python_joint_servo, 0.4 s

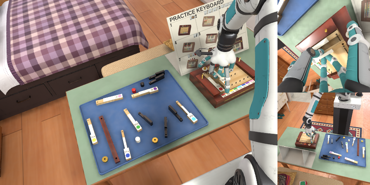R joints 30 50 89 0 44 56, 561 -291 103, -4 3 -100, 5 -100 -3, 8, tips 0 -12 147, 94 -30 143, 7 10 147, -7 10 146, -94 -31 143. Torso joints 765. Base. Camera 46 195 826, 63 -14 -77, -36 -92 -13
arm.servo_j([0.529, 0.868, 1.553, 0.007, 0.765, 0.983])
arm.gripper.move(0.008)
arm.move_thumb(0.000, -0.012, 0.147)
arm.move_index(0.094, -0.030, 0.143)
arm.move_middle(0.007, 0.010, 0.147)
arm.move_ring(-0.007, 0.010, 0.146)
arm.move_little(-0.094, -0.031, 0.143)
torso.move(0.765)
base.move(0.000, 0.000, 0.000)

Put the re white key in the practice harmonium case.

arm.servo_j([0.547, 0.891, 1.532, 0.064, 0.777, 0.917])
arm.gripper.move(0.000)
arm.move_thumb(0.000, -0.006, 0.143)
arm.move_middle(0.005, 0.005, 0.144)
arm.move_ring(-0.005, 0.005, 0.144)
